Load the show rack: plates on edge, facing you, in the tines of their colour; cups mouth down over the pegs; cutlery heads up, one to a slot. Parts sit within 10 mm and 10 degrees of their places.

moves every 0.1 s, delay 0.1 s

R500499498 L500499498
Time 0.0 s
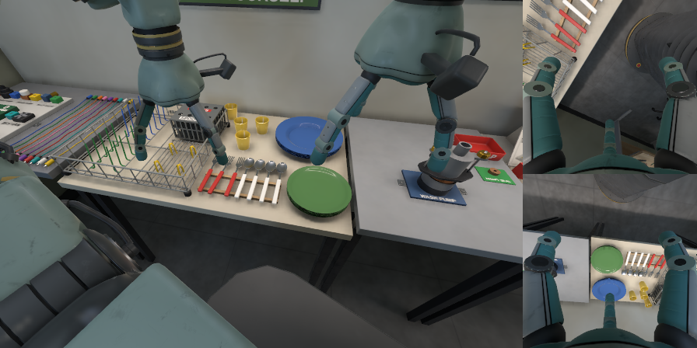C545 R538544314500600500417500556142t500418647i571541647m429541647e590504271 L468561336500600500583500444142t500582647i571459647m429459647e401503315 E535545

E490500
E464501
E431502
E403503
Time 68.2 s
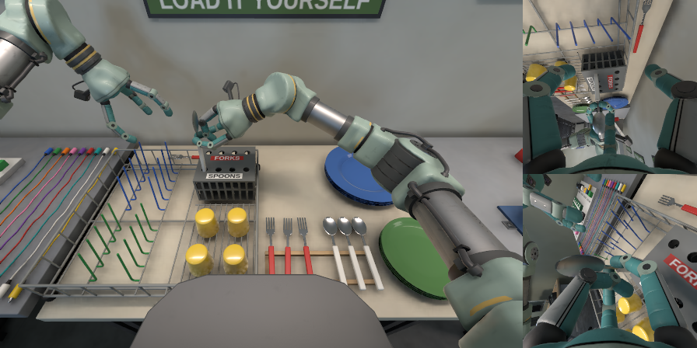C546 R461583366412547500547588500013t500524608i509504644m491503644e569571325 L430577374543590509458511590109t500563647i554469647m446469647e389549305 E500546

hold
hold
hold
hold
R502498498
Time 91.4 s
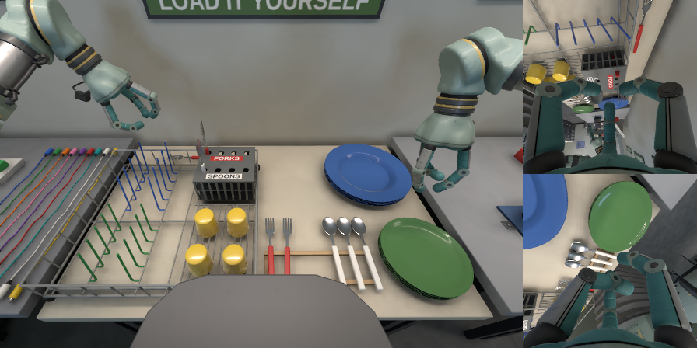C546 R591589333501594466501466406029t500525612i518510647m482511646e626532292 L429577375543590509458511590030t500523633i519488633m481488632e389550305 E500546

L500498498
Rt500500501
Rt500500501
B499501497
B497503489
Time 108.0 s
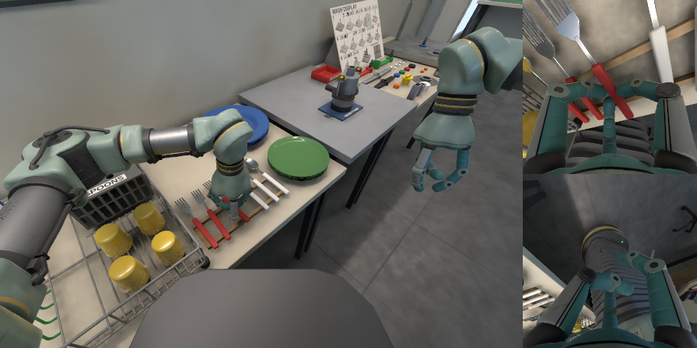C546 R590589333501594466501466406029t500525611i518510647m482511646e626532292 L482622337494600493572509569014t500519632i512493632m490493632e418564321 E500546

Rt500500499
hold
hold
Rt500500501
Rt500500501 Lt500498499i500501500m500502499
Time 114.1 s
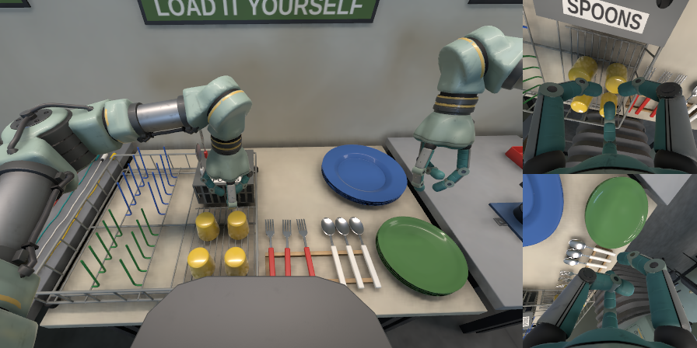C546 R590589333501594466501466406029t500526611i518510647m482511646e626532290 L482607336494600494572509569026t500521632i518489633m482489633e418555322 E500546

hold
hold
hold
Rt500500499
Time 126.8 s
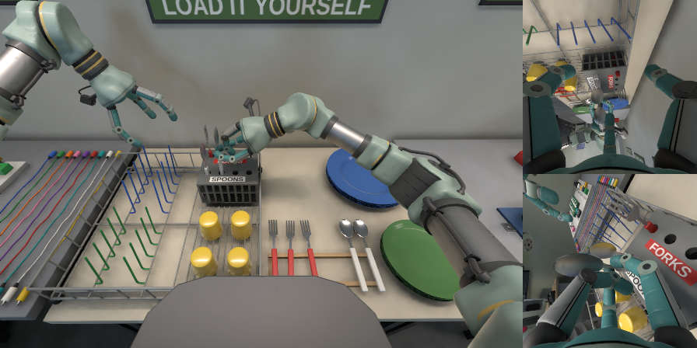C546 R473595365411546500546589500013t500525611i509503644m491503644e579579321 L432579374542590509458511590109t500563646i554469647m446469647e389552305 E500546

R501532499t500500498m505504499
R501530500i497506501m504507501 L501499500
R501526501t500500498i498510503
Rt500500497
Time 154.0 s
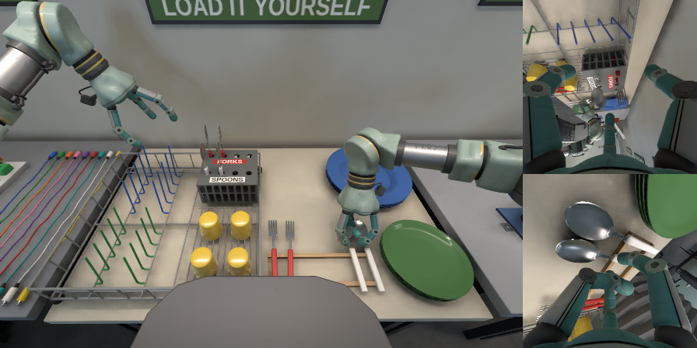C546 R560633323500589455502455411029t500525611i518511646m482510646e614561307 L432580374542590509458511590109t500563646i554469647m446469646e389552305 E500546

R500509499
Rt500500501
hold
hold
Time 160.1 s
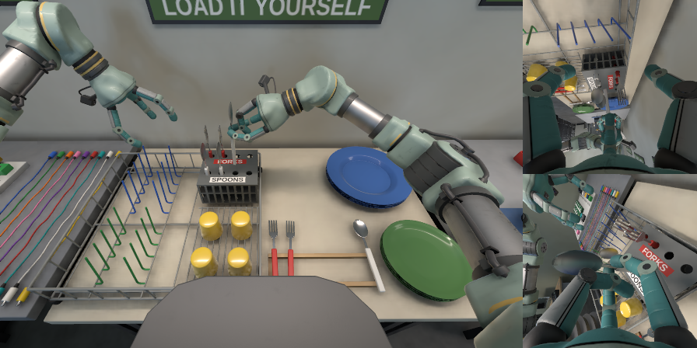C546 R483582371411545500545589499013t500525608i510504645m492503644e583570322 L432580374542590509458511590109t500563646i554469647m446469646e389552305 E500546

R502505483
R502505486
R501504491
R501505495
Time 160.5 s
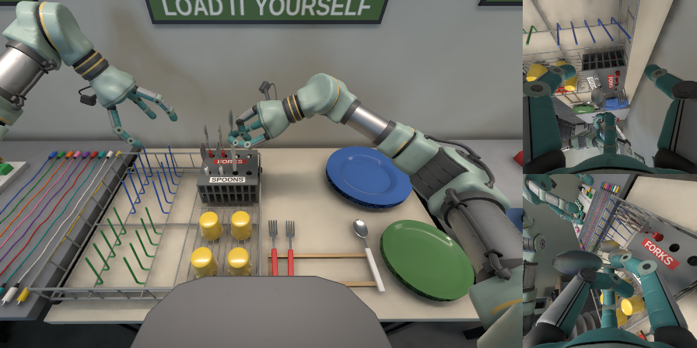C546 R483584366411545500545589499013t500525608i510504645m492503644e586573320 L432580374542590509458511590109t500563646i554469647m446469646e389552305 E500546

R501505497
R501505498
R501505498
R501504499
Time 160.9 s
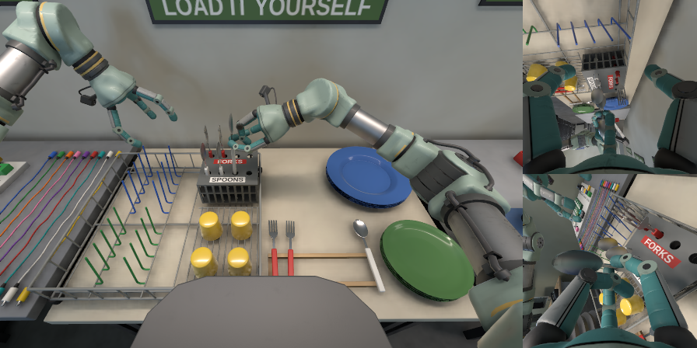C546 R483586366411545500545589499013t500525608i510504645m492503644e587574320 L432580374542590509458511590109t500563646i554469647m446469646e389552305 E500546

hold
R501501499
hold
hold
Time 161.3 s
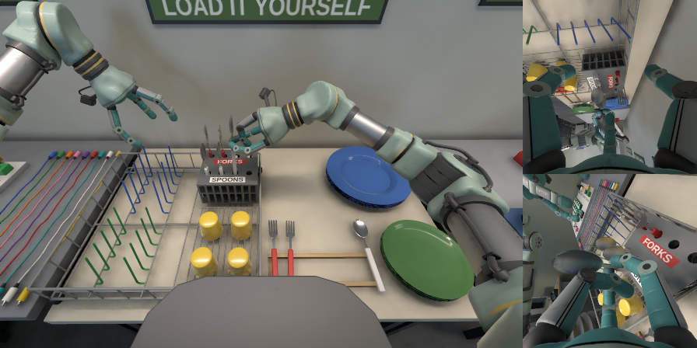C546 R483587366411545500545589499013t500525608i510504645m492503644e587575320 L432580374542590509458511590109t500563646i554469647m446469647e389552305 E500546

hold
R501502498
R501507498501500500500
R500514496503500500500
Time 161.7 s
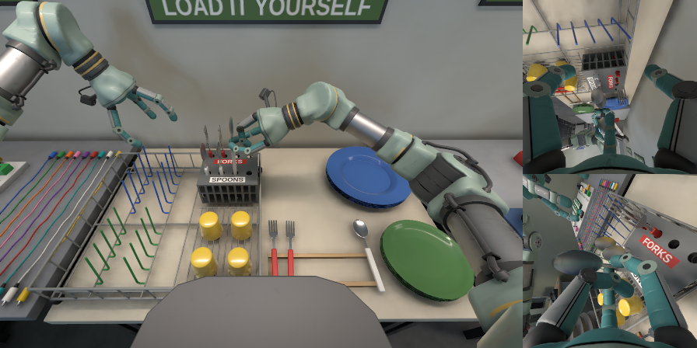C546 R483588366411545500545589499013t500525608i510504645m492503644e587575320 L432580374542590509458511590109t500563646i554469647m446469647e389552305 E500546

R500520494505500499500
R500519494
R500515495
R501511497
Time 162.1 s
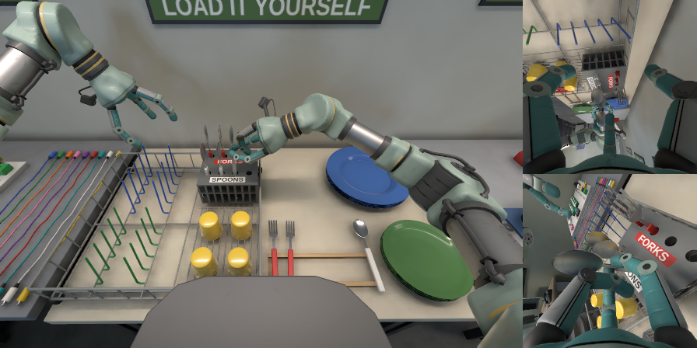C546 R483594365411546502546589503013t500525608i510504645m492503644e588578318 L432580374542590509458511590109t500563646i554469647m446469646e389552305 E500546

R501508498
hold
hold
hold
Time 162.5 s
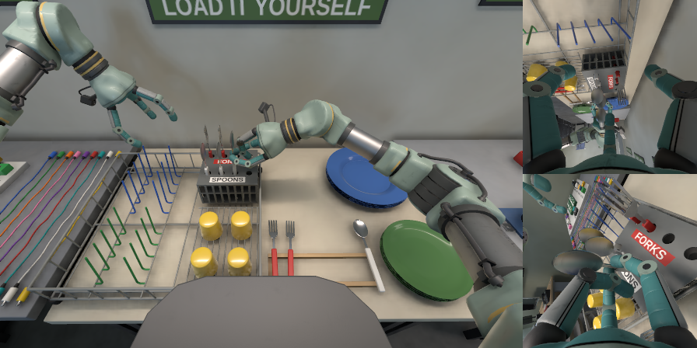C546 R483596364411546502546589503013t500525608i510504645m492503644e588580318 L432580374542590509458511590109t500563646i554469647m446469646e389552305 E500546

hold
R500512499
R500524500
R500528499
R501522499
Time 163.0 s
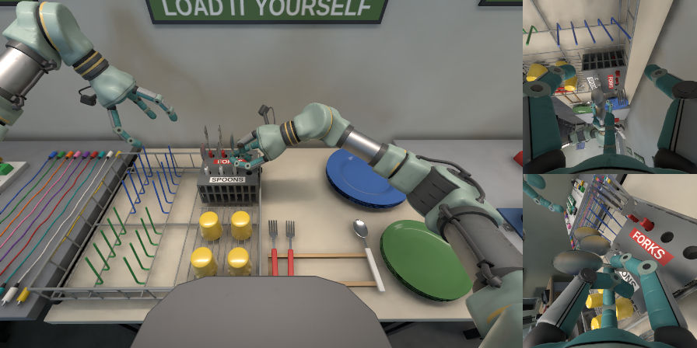C546 R483600365411546502546589503013t500525608i510504645m492503644e587582317 L432580374542590509458511590109t500563646i554469647m446469646e389552305 E500546

R501512499501500500500
hold
R501501499
hold
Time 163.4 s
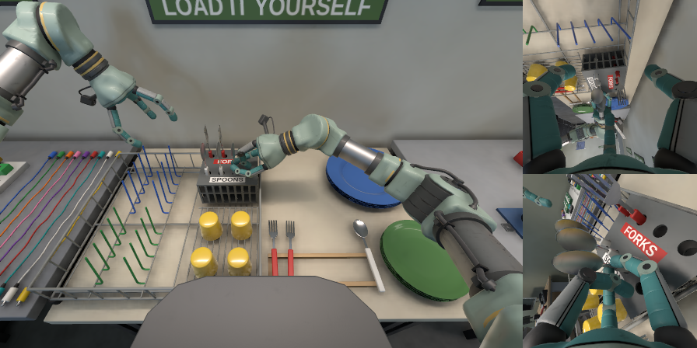C546 R483606365411546502546589504013t500525608i510504645m492503644e587585316 L432580374542590509458511590109t500563646i554469647m446469646e389552305 E500546

hold
hold
Rt500500499i504502500m496502500
hold
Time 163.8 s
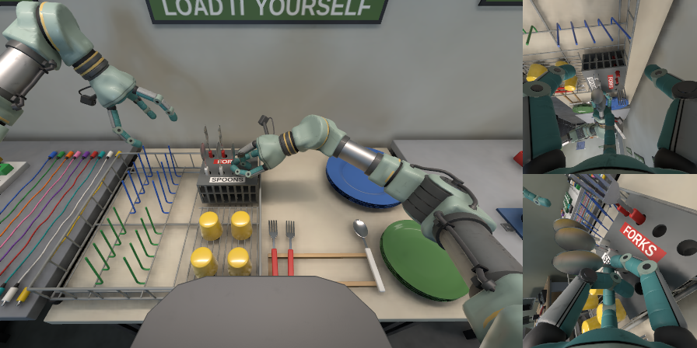C546 R483606365411546502546589504013t500525608i510504645m492503644e587586316 L432580374542590509458511590109t500563646i554469647m446469647e389552305 E500546

Rt500500499
Rt500500499i504503500m497502500
Ri503503501m496504501
Rm497503502
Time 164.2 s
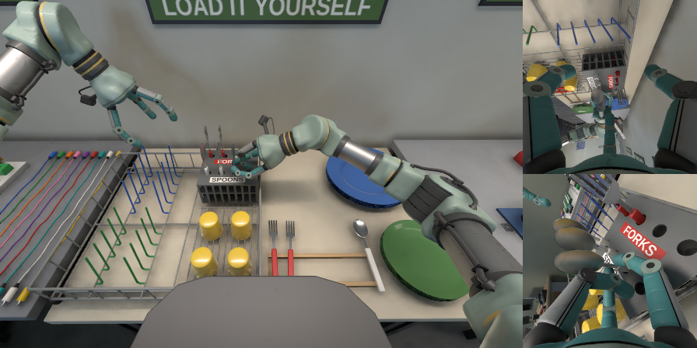C546 R483606365411546502546589504019t500525606i514506645m488505644e587586316 L432580374542590509458511590109t500563646i554469647m446469646e389552305 E500546

Rt500500501i500501502
Rt500500502
hold
Rt500500503
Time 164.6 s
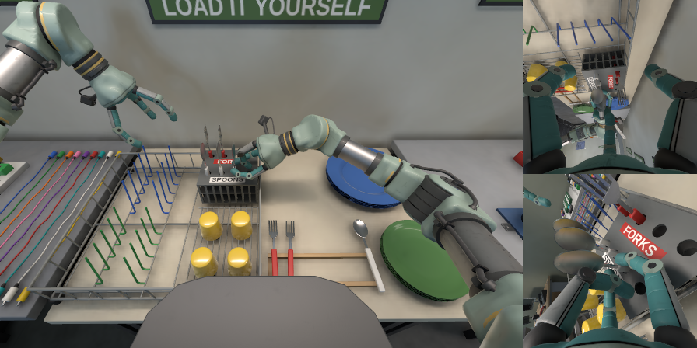C546 R483606365411546502546589504024t500525607i515508646m485508646e587586316 L432580374542590509458511590109t500563646i554469647m446469646e389552305 E500546

hold
Rt500500503
hold
hold
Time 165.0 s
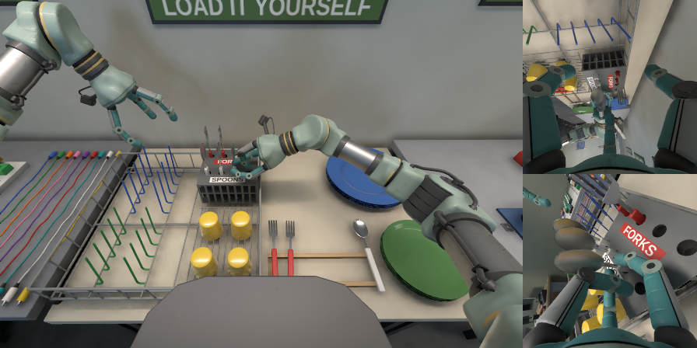C546 R483606365411546502546589504024t500525610i515508647m485508646e587586316 L432580374542590509458511590109t500563646i554469647m446469646e389552305 E500546

R515491498498502498500t500500499
R529484497495505496500
R540483493488511490500
R541487486481516485500t500500501
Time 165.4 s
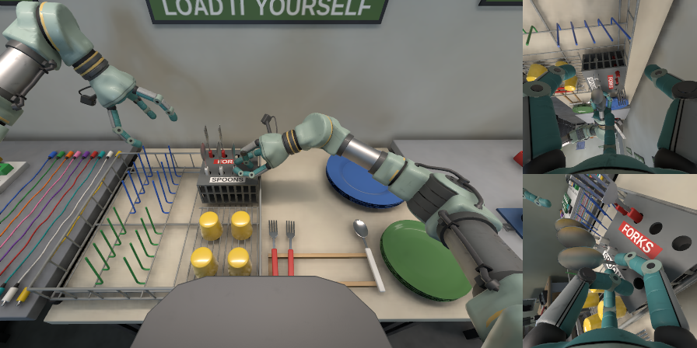C546 R486604365412548503548588501024t500525610i515508647m485508646e590584315 L432580374542590509458511590109t500563646i554469647m446469646e390552305 E500546

R536496479476519480500m500501501
R530503474474520477500
R524509471473520475500
R521511470473521475500t500500499
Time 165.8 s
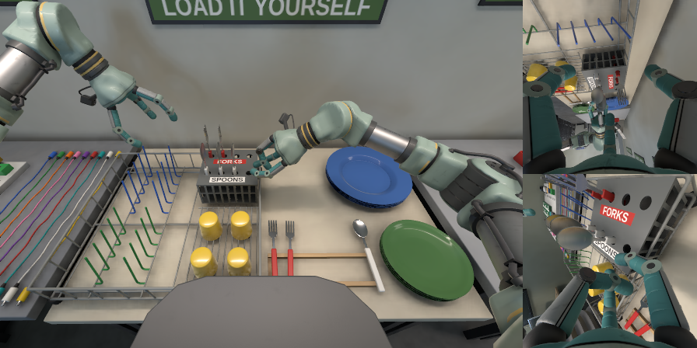C546 R498603360424565505561574472024t500525611i515508647m484509647e599573315 L432580374542590509458511590109t500563646i554469647m446469646e389552305 E500546

R519512470473522474500
R518512469474522474500
R517512469475523474500t500500501
R516513469476524474500
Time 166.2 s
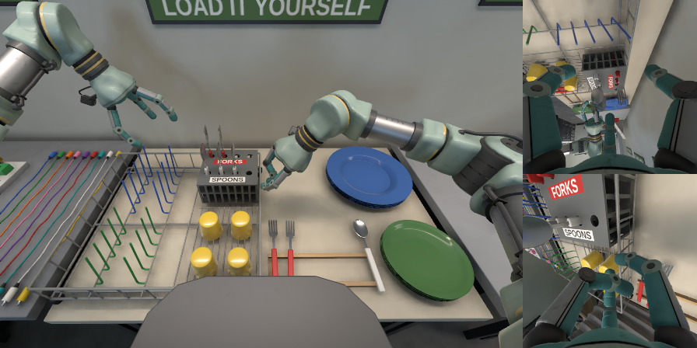C546 R504607351443582499567547443024t500525610i515508647m484509647e599562317 L432580374542590509458511590109t500563646i554469647m446469646e389552305 E500546

R516513469477526475500
R516513469478527475500
R516513468479528476500t500500499
R517514468479528476500
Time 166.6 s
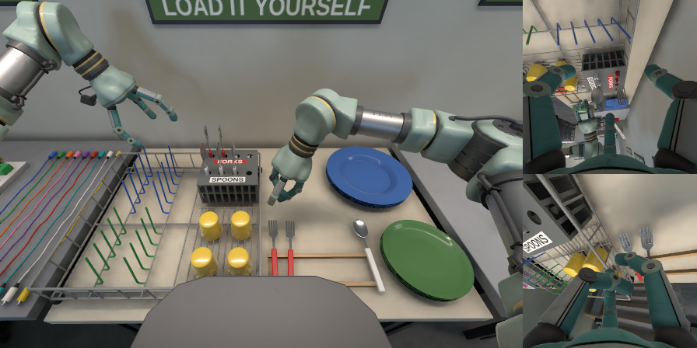C546 R511612340469594486553505416024t500525611i515508647m484509647e594556320 L432580374542590509458511590109t500563646i554469647m446469647e389552305 E500546

R517515467479528477500
R518518467478528477500t500500501
R517524469478526478500
R515529473479523480500
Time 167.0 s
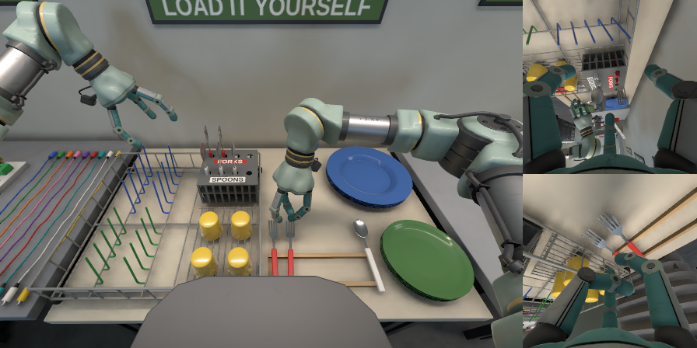C546 R516617331486595473526477406024t500525610i515508647m484509647e590556321 L432580374542590509458511590109t500563646i554469647m446469647e389552305 E500546

R510523481485516486500
R506513489t500500499
hold
hold
